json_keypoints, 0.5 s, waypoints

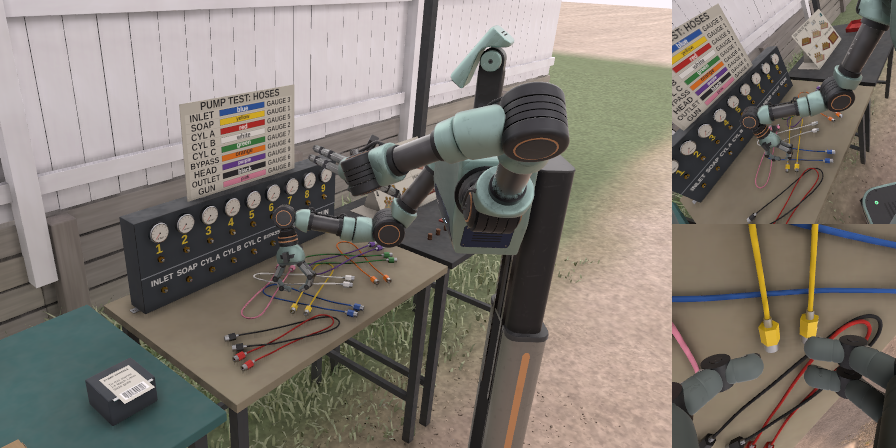R 511 -186 61, -18 28 -94, -95 21 24, 28, tips 0 -23 129, 12 22 131, -12 22 131. L 354 101 552, 4 -94 -34, -91 11 -40, 126, tips 0 102 126, 12 -103 129, -12 -103 129. Base. Camera 390 1317 981, 0 -91 -42, -100 -2 3
{"right": {"points": [532.2, -220.1, 174.5, 533.5, -191.0, 55.7, 488.2, -181.0, 67.2], "thumb": [0.0, -23.1, 129.3], "index": [11.5, 21.8, 130.5], "middle": [-11.5, 21.8, 130.5]}, "left": {"points": [349.8, 214.0, 592.6, 287.5, 109.2, 522.8, 420.6, 93.3, 580.9], "thumb": [0.0, 102.2, 125.6], "index": [11.5, -102.7, 128.6], "middle": [-11.5, -102.7, 128.6]}, "base": [0.0, 0.0, 0.000]}

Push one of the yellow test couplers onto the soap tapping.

{"right": {"points": [540.9, -199.7, 131.0, 540.4, -176.0, 10.9, 495.0, -167.3, 22.3], "thumb": [0.0, -23.0, 129.3], "index": [11.5, 22.1, 130.5], "middle": [-11.5, 22.1, 130.5]}, "left": {"points": [347.6, 212.8, 593.5, 285.6, 108.2, 523.2, 418.3, 92.0, 582.0], "thumb": [0.0, 101.9, 125.3], "index": [11.5, -101.7, 128.6], "middle": [-11.5, -101.7, 128.6]}, "base": [-0.2, -0.2, 0.000]}
